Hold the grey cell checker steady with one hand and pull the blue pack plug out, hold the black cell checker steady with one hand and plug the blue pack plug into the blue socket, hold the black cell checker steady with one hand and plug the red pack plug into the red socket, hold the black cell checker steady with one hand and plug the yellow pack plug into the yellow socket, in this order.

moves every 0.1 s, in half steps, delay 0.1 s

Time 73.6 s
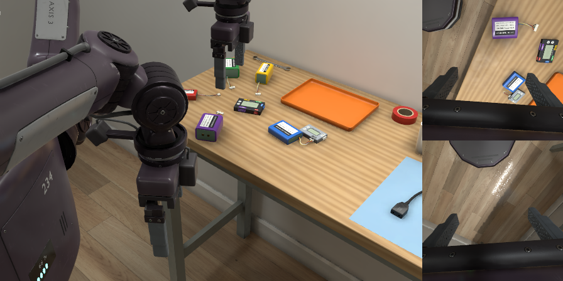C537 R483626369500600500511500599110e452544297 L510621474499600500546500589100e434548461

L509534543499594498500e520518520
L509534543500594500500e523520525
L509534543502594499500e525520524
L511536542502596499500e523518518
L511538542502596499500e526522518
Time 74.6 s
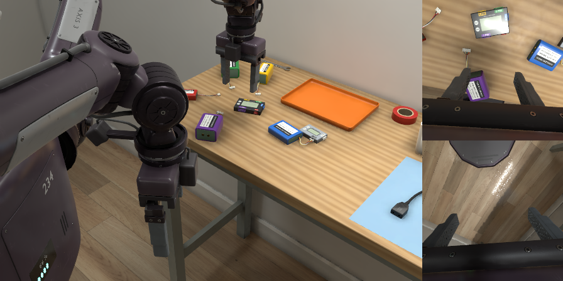C537 R483626369500600500511500599110e452544297 L517643499500600499577500436068e445558470

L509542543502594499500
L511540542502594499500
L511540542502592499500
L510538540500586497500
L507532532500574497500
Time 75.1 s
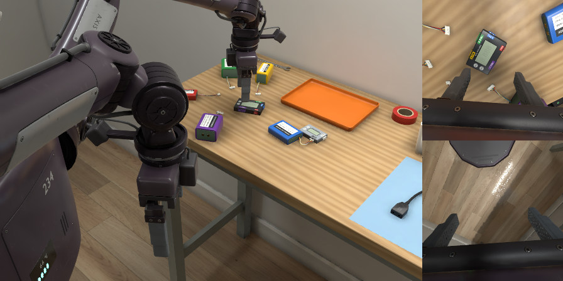C537 R483626369500600500511500599110e451545297 L521656513500600500491500400068e457562469

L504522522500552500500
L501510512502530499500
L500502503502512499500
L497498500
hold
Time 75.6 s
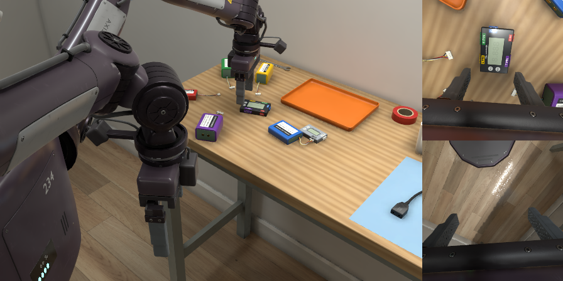C537 R483626369500600500511500599110e451545297 L522659516500600500464500407068e460563469

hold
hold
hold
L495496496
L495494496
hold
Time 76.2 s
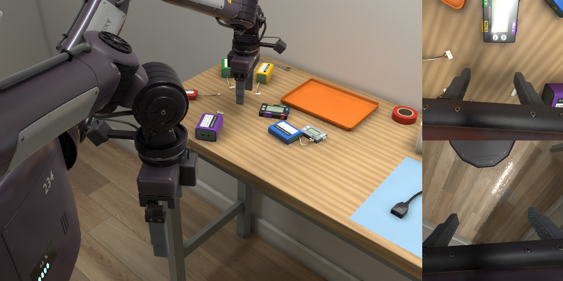C537 R483626369500600500511500599110e451545297 L521659516500600500465500406068e459563469

hold
hold
L530498483499496498500
L562496469499492498500
L574498463500492500500
L570500466500492500500
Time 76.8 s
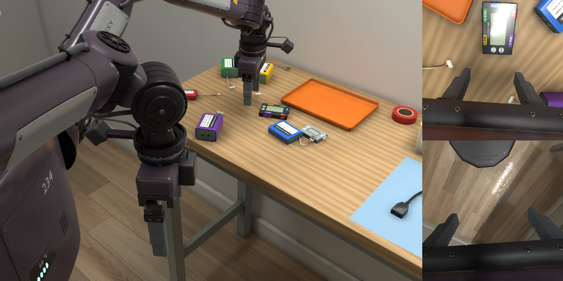C537 R483626369500600500511500599110e451545297 L528659513501600500468500405068e464564468

L539500479500494500500
L510498493
hold
hold
hold
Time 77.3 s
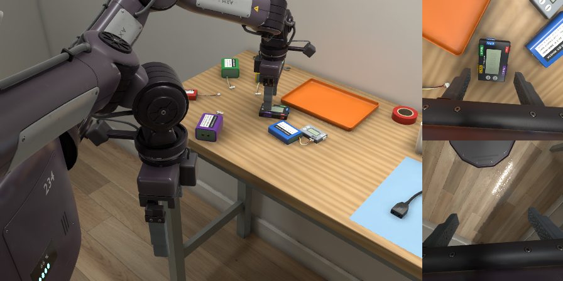C537 R483626369500600500511500599110e451544297 L538659509500600500472500404068e471567465

hold
L499516498
L497534500
L497538500
L498530497
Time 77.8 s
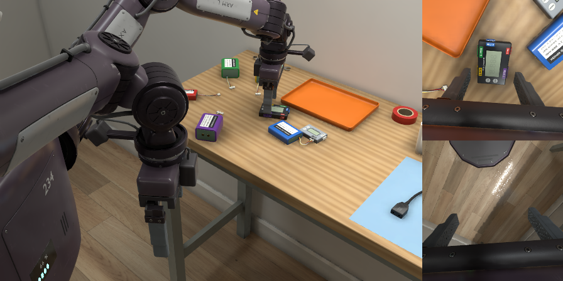C537 R483626369500600500511500599110e451545297 L538664509500600500471500404068e472570466

L498514497
L496502498
hold
L496498498500500500469
hold
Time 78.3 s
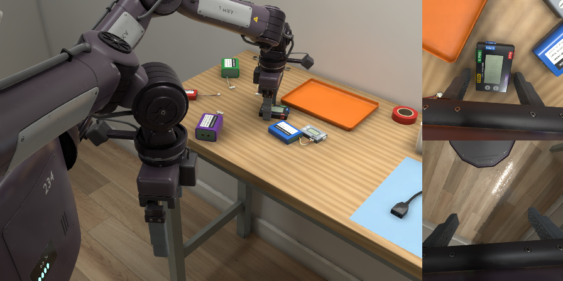C537 R483626369500600500511500599110e451544297 L538667509500600500471500404068e472571467

hold
hold
hold
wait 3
L499494498
L498488497500498500500
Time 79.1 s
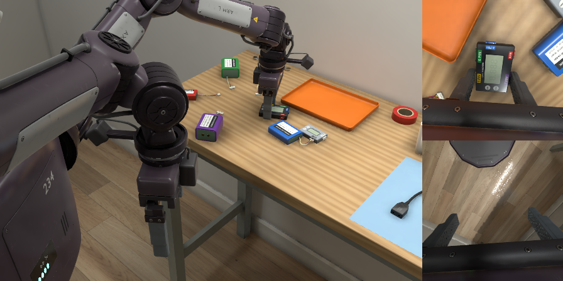C537 R483626369500600500511500599110e451544297 L538667509500600500471500404053e472571467

L493478488500492500500
L490468473502482499500
L485460446502464499500
L476460421500446500500
L469470397498432501500
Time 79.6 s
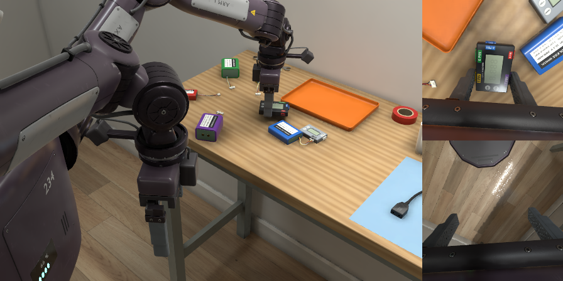C537 R483626369500600500511500599110e451544297 L536660500501600500492500400053e464564466

L465484384498422501500
L466494379500418503500
L466504379500416503500
L465514382498418501500
L467524388500422500500
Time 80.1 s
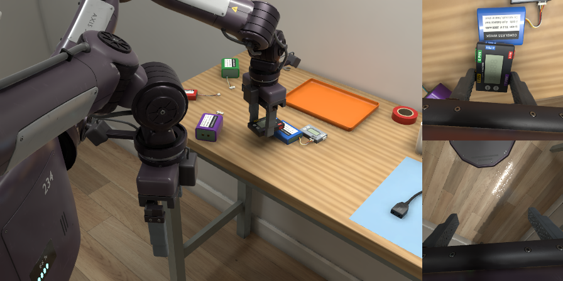C537 R483626369500600500511500599110e451544297 L528658472500600500556500417053e455563471

L472528409500436500500
L478528429498452501500
L486522458497472500500
L494518482499486498500
L496510495
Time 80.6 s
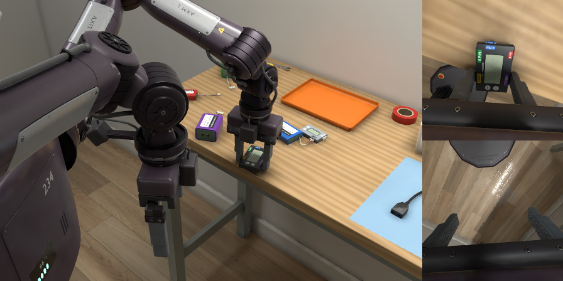C537 R483626369500600500511500599110e451544297 L522665450500600500590500456053e456568475

L496506498500500500515
hold
L499498498
hold
hold
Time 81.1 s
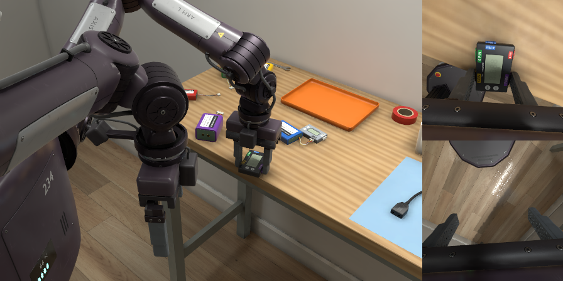C537 R483626369500600500511500599110e451544297 L522667450500600500591500458062e456569476

hold
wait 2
L497492500
L499484498500498500500
L504474502500488500500
L512468509498476501510
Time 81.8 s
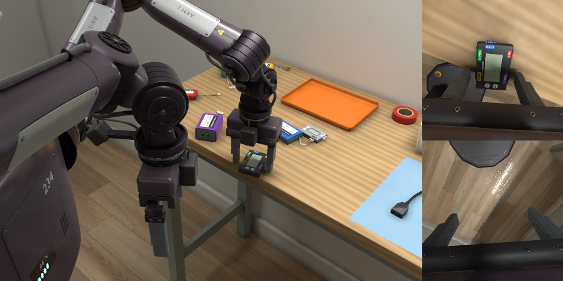C537 R483626369500600500511500599110e451544297 L522665450500600500591500460068e456568475

L523472518496452501500
L533478528494430502500
L541484532493416500500
L546486536492408499500
L546488536490406497500
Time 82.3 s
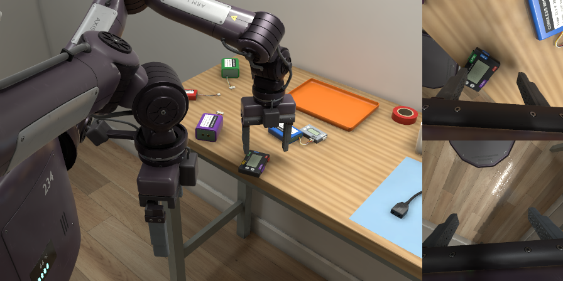C537 R483626369500600500511500599110e451545297 L532659458502600494596500527078e458571476

L544492537492406496500
L547494537494406495500
L547496537495406494500
L546498536497406492500
L546498536498406491500
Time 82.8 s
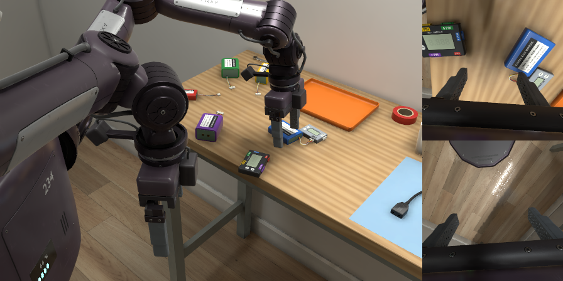C537 R483626369500600500511500599110e451544297 L546658468513599494539500592078e462577478

L547498537498404491500
L546500536500406490500
L543502535503412490500
L540500530503420490500
L529500523502438493500
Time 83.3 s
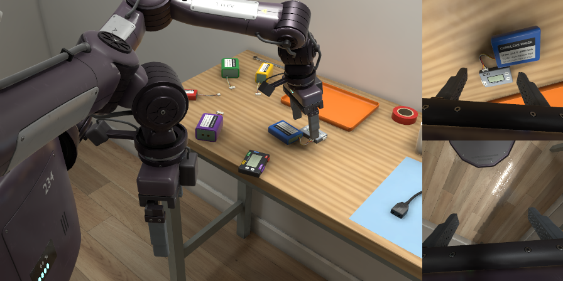C537 R483626369500600500511500599110e451544297 L557659478520598509463499593078e468579475

L517500513502460496500
L506498505500482497500
hold
L497496500500500500500
hold
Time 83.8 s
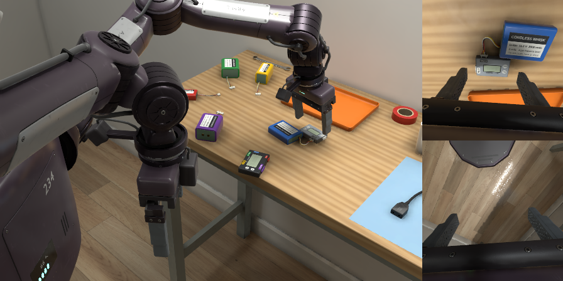C537 R483626369500600500511500599110e451544297 L561659481520597514440501580078e473579472

hold
L502516499500496500500
L506534501502494499500
L507536502502496499500
L504526502500498500500
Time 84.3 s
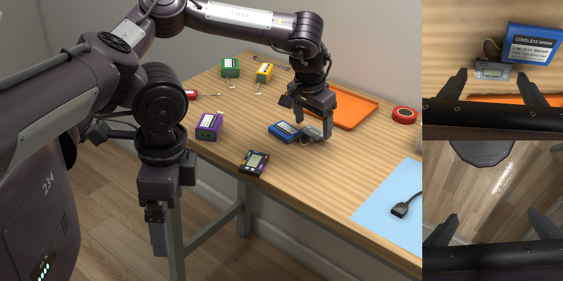C537 R483626369500600500511500599110e451544297 L562664481519597515438500579078e475581471

L500514500
L499502498
hold
L496496498500500500469
hold
L497498500
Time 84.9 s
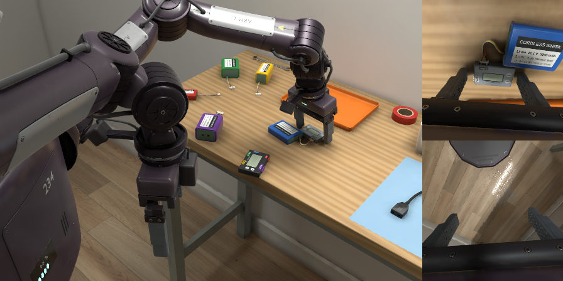C537 R483626369500600500511500599110e451544297 L563667481519597515438500578078e476582471

hold
hold
hold
hold
hold
R506502508502508506500 L500494497500506500500
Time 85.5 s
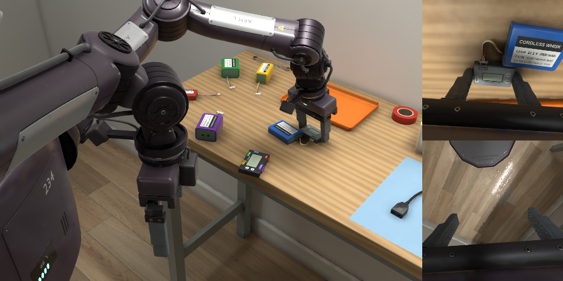C537 R483626369500600500511500599110e451544297 L563667481519597515438500578061e476582471

R515506521504520512466 L505492494500516500500
R533514538507534522500 L513494488500536500500
R546520553511546532500 L520494480502556499500
R553524562514556537500 L523494468500574500500
R556526566519560536500 L522494456500586500500
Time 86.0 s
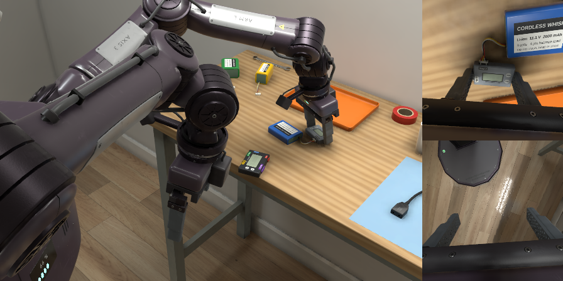C537 R493631382478597511545500589091e467554305 L568666477523597506475500597061e477581469

R557526567525560534500 L510494446499592498500
R557526567530562530500 L498494440499592498500
R555528569535562527500 L484496437499592498500
R558530569537562523500 L472498439500592500500
R559530571539564519500 L463496440500592500500
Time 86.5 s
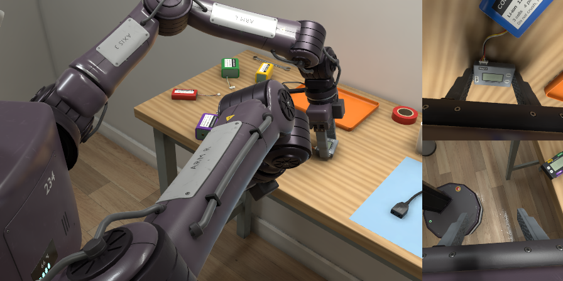C537 R508638399468582547583500555076e483575301 L568666463521597487551500586061e477578468

R559530571542564514500 L456496443500590500500
R559532571544564510500 L449496448500592500500
R558532569545562504500 L446498453500592500500
R558532569546562498500 L444498461500592500500
R560532568545564494500 L444498467500590500500e507486480
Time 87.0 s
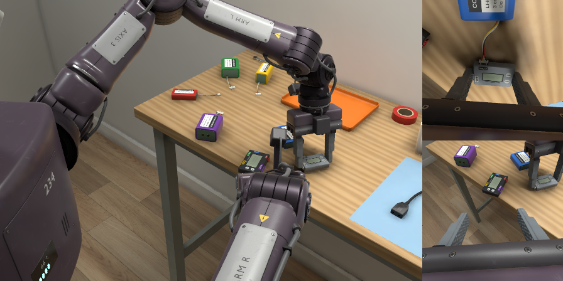C537 R526649421505550587600500494076e491613291 L554666449502597476600500507061e476570462

R557532565543560491500 L448498474500582500500e511498487
R551530559538554487500 L454500482500572500500e512502489
R538522542526542488500 L469504488500550500500e511504492
R522512523517530493500 L482504493500528500500e512508496
R509500508511516494500 L490502497500512500500e510510497
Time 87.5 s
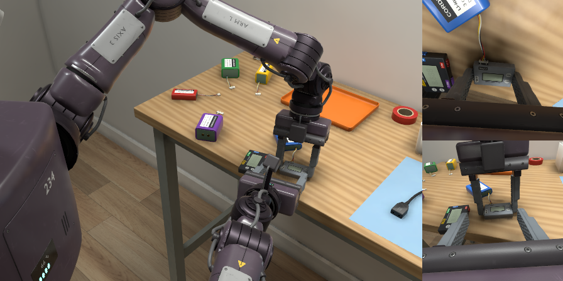C537 R538657434544524587589500455076e489633299 L544666444489597479589500454061e476569461

R500498500 L495502496500504500517
L498500497
hold
hold
hold
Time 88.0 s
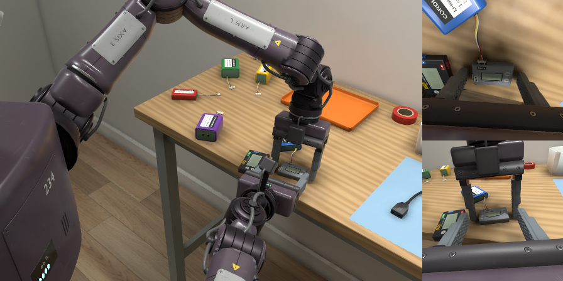C537 R539657435548521585587500451076e488636301 L544667444488597479587500451078e477570461

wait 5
R496496498
hold
hold
hold
L497494500
R500498500 L497488500502500499500
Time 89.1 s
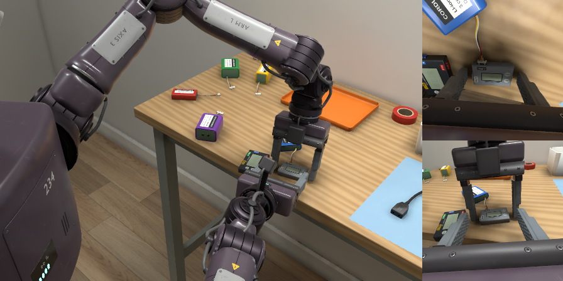C537 R538657435548521585587500451076e488636301 L544667444488597479587500451078e477570461

R503506508 L498482507505500496500
R509514518499502498500 L497480517511498494460e494496502
R513526531 L500486530520496490460e492498509
R518532534500504500500 L501494542527494485460e488500514
R515526527 L500498537523494488500e491504512
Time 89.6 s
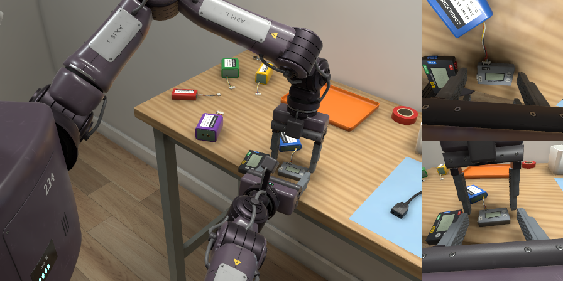C537 R541661440549521585587500450076e487638309 L544664449494599490588500453078e473568463

R506516515 L498502524517496493500e498506507
R502506503 L498500511509498496460
R499500498 L498500501503500498470
hold
R499498498500500500471
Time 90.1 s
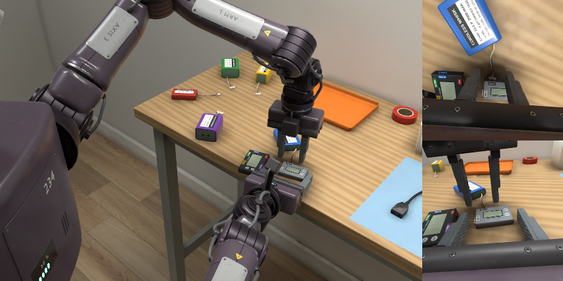C537 R543665443550521584586500449076e487639312 L545664454500600500589500455038e472569465

hold
hold
hold
hold
hold
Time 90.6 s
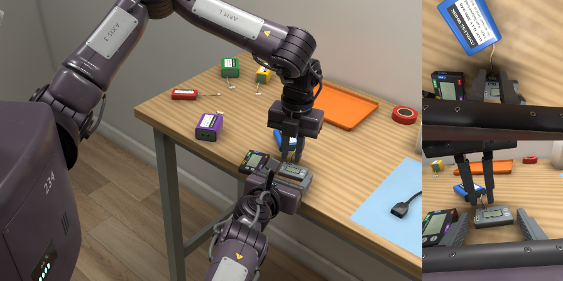C537 R543665444550521584586500449067e487639312 L544664454500600500589500455020e472569465

hold
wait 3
L496504498
L497510500
L497514500
L499514498
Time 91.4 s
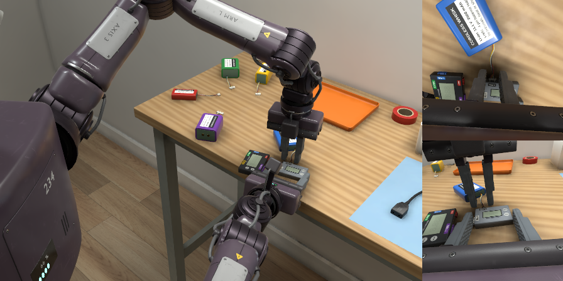C537 R543665443550521584586500449061e487639312 L544666454500600500589500455020e472570465

hold
hold
hold
L497498500500500500480
hold
hold
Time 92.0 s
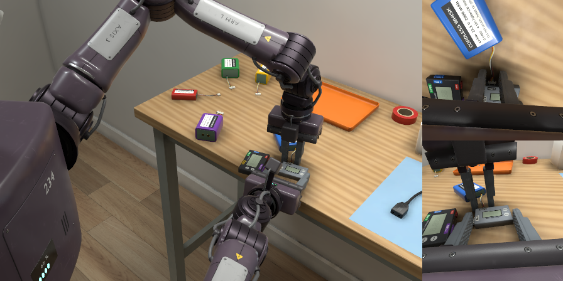C537 R543665443550521584586500449061e487639312 L545668454500600500589500455020e473570465

hold
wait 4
L498498497500500500510
hold
hold
hold
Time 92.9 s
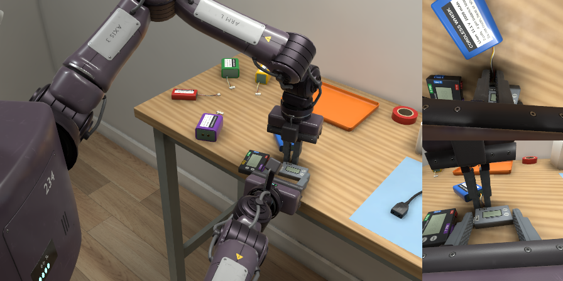C537 R543665443550521584586500449061e487639312 L545668454500600500589500455009e473570465

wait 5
L496498498
hold
hold
hold
L497496500500500500481
hold
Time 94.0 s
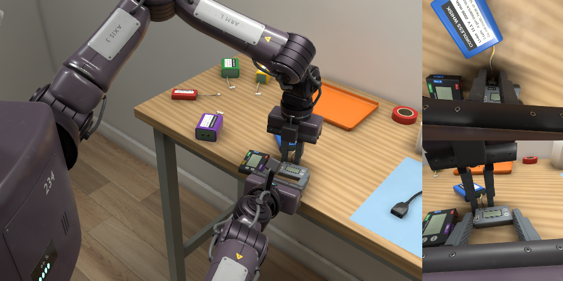C537 R543665443550521584586500449061e487639312 L544668454500600500589500455019e473570465

hold
hold
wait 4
L497498500
L498498501
L501498504
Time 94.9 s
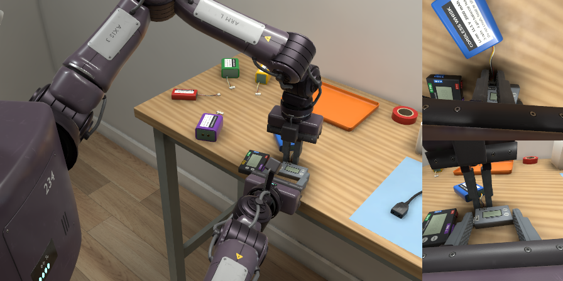C537 R543665444550521584586500449061e487639312 L544668454500600500589500455012e473570465

L502498509
L502498513
L505498516
L506500518
L505500516
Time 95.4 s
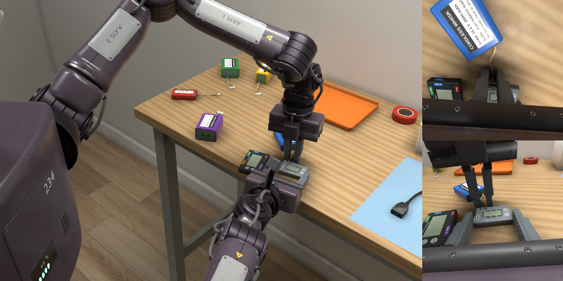C537 R543665444550521584586500449061e487639313 L545668456499600498589500455012e473570465

L502498506
hold
hold
hold
R500498493
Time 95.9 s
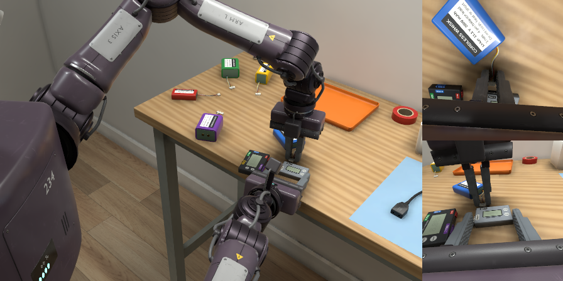C537 R543665443550521584586500449061e487639312 L546668458500600500589500455012e474571465

R505498486
R514496475
R520496466
R523496461
R524496458
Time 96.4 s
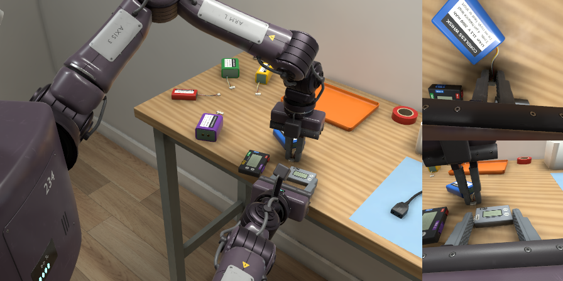C537 R547665438550521584586500449061e487638308 L546668458500600500589500455012e474571465

R525498457
R525498457
R525498459
R523500463
R516500471
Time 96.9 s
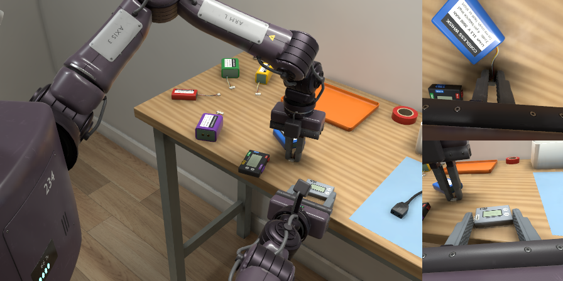C537 R554665427550521584586500449061e488637301 L546668458500600500589500455012e474571465

R509498481500500500517
R503498490
hold
hold
hold
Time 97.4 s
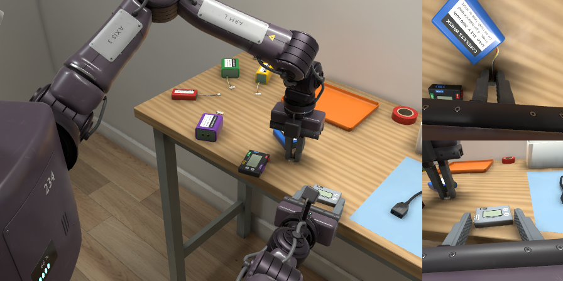C537 R557665423550521584586500449074e487636298 L546668458500600500589500455012e474571465

hold
hold
R497492500 L497498500
R496484501
R485476506
R470472517500498500490
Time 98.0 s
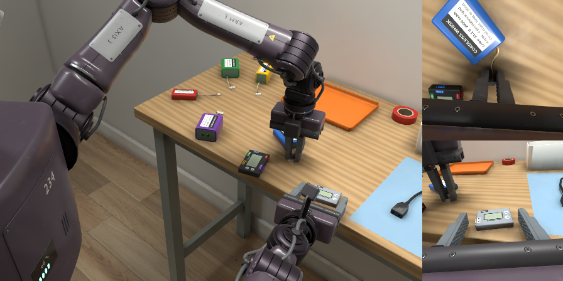C537 R556663424550521584586500449078e488636298 L546668458500600500589500455012e474571465

R446472538500494500500
R423478554502492499500
R406488564502492499500
R399496569500492500500
R404504566500492500500
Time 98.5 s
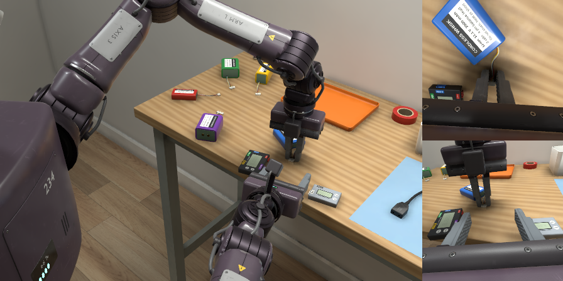C537 R538658437545521587589500454068e488635301 L546668458500600500589500455012e474571465

R415510557500494500500
R440512539500494500500
R465508520
R485506506
hold
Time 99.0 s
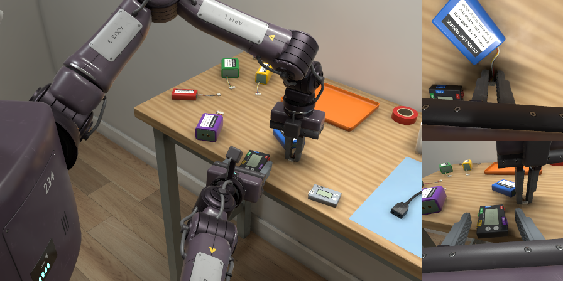C537 R521661449541521589591500458068e487639310 L546668458500600500589500455012e474571465

hold
R499498498
R500500500
R501506504 L493496500
R502514509 L486496505502498499500
R503516510 L477496509500496500500
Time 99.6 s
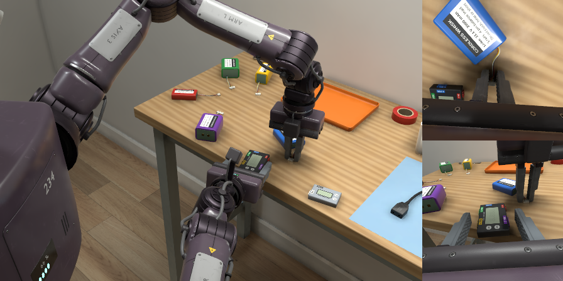C537 R522662449541521589591500458068e487639311 L546668459500600500589500455012e474571465

R502514509502500499469 L468496511500496500500
R501508504 L462496516500496500500
L459496518500494500500
L457498516
L457498516501496502500
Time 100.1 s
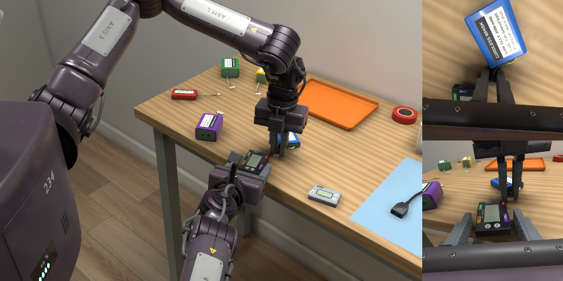C537 R523665451541520589591500458057e486641314 L537667463501600500591499459012e466570471

L462498516501494502500
L467498512
L474498509500498500500
L482498506500498500500
hold
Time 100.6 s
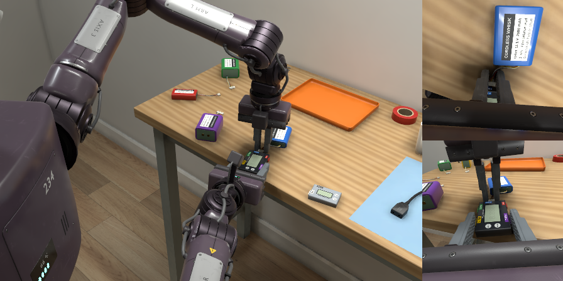C537 R523665451541520589591500458053e486641314 L529667467500600500593500462012e458572477

L494498499
hold
L497498500
hold
L496498498500498500500
L494498495500496500500
R497498500 L494498492
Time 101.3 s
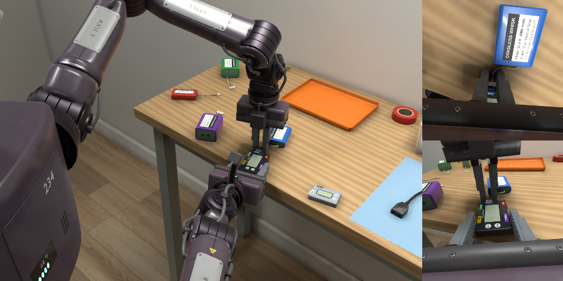C537 R523665451541520589591500458053e486641314 L528667467500600500593500463012e457572477

L493498490500498500500
R498498501 L493498490
L496498491
R500498503
hold
